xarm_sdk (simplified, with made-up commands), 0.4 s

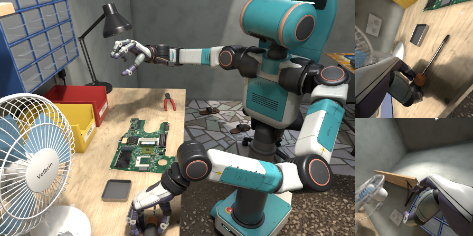R 539 -294 1186, 91 16 -38, 37 6 93, 58, tips 15 11 122, 24 84 123, 6 84 123, -9 31 78, -18 32 71. L 720 77 898, 29 26 -92, -59 80 4, 37, tips 15 -18 122, 21 -69 123, 4 -71 123, -12 -71 120, -28 -77 107. Camera 917 402 1455, -57 -63 -53, -74 67 0
right.set_servo_cartesian([539.2, -293.9, 1185.7, 112.3, -0.3, 99.7])
right.set_gripper_position(531)
right.move_thumb(15.3, 11.0, 121.8)
right.move_index(23.8, 84.3, 123.2)
right.move_middle(6.2, 84.0, 122.6)
right.move_ring(-8.8, 31.3, 78.3)
right.move_little(-18.4, 31.9, 70.7)
left.set_servo_cartesian([719.7, 76.7, 897.6, 177.6, 22.9, -144.6])
left.set_gripper_position(335)
left.move_thumb(15.2, -18.4, 122.0)
left.move_index(20.7, -68.9, 123.3)
left.move_middle(4.2, -71.2, 122.7)
left.move_ring(-12.3, -71.3, 119.7)
left.move_little(-27.8, -76.5, 107.4)

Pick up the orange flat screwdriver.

right.set_servo_cartesian([553.0, -278.6, 1182.3, 119.3, -1.0, 94.5])
right.set_gripper_position(530)
right.move_thumb(15.4, 10.7, 121.8)
right.move_index(23.7, 84.4, 123.2)
right.move_ring(-8.9, 31.2, 78.5)
right.move_little(-17.8, 32.7, 70.5)
left.set_servo_cartesian([719.8, 77.0, 897.3, 177.4, 22.9, -144.6])
left.set_gripper_position(206)
left.move_thumb(15.2, -24.6, 122.0)
left.move_index(20.8, -61.7, 122.5)
left.move_middle(4.2, -62.9, 122.7)
left.move_ring(-12.3, -61.5, 119.7)
left.move_little(-27.7, -69.4, 108.1)
